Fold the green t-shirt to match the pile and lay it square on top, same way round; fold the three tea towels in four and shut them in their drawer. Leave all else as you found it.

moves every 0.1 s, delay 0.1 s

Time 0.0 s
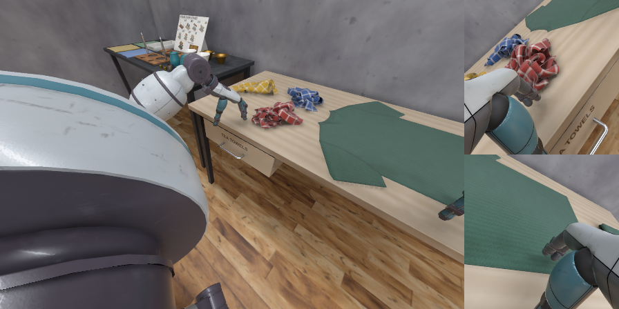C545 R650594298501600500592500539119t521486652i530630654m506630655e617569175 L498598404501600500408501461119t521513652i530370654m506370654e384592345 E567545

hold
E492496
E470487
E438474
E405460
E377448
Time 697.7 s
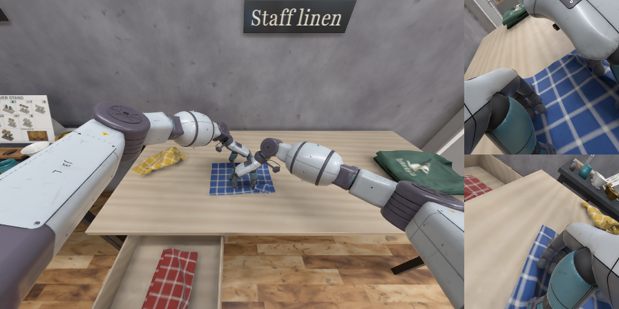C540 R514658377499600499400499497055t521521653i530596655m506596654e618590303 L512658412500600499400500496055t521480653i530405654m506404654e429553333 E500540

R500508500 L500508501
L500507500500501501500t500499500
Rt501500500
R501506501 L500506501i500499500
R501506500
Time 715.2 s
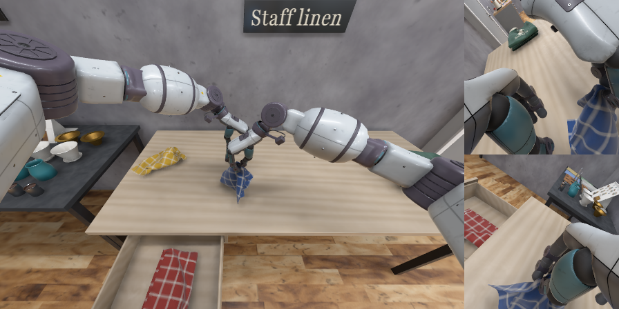C540 R506612365500600499400500500000t516555650i532566654m505571655e625572306 L506612399499600500400499500036t521470653i530414655m506414655e409519327 E500540

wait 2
R500499499500501500500 L497494501500500499500
R501497499 L493486502
R502494499501502500500 L487479503500500498500
R502491499501503500500 L484475503499500497500
R502488499500505501500 L480476502499499496500
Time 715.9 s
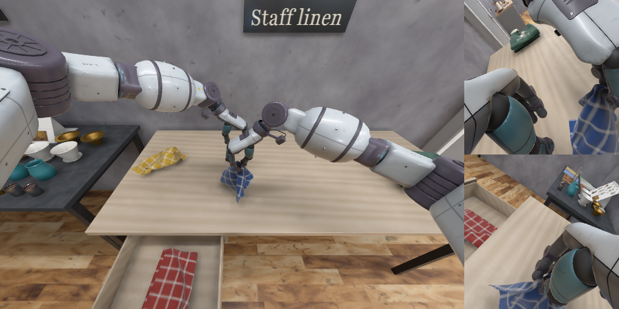C540 R507610364500600500400500502000t516555650i532566654m505571655e626571305 L502606400502600500400502500036t521470653i530414655m506414655e404516324 E500540

R503484499500507501500 L475479501500499494500
R504480500501510501500 L469483498500498493500
R503475501501512502500e511486495 L464484495500498492500
R503470501501513502500 L461485491500498492500
R504469502501513502500 L459487489500498491500
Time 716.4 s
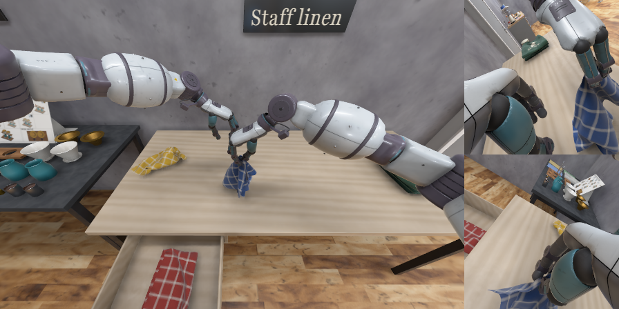C540 R509600364498600501402497519000t516555650i532566654m505571655e631566302 L487595399513599501401514497036t521470653i530414655m506414655e385518315 E500540

R504467503501513503500 L459489487500498491500
R504468503500513503500 L460491486500498491500e460509471
R505469504500513502500 L465492486500498492500e465508472
R504472503501512502500 L471493486499497492500
R503477502501511502500 L478497486497495492500
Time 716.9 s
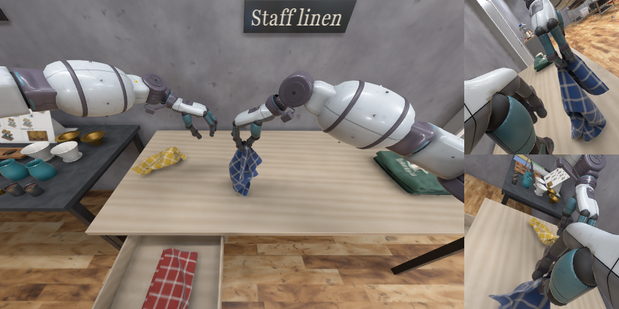C540 R511583366494600503410493542000t516555650i532565654m505571655e635559301 L467589392529596503405529493036t521470653i530414655m506414655e364524301 E500540

R503480503501509501500 L484496488496493492500
R503482503501507500500 L488498489494491492500
R502483503501506500500 L489499489492489492500
R502483502501505501500e500489501 L489498489492488493500
R502484502500504501500e502489500 L489497488492488493500
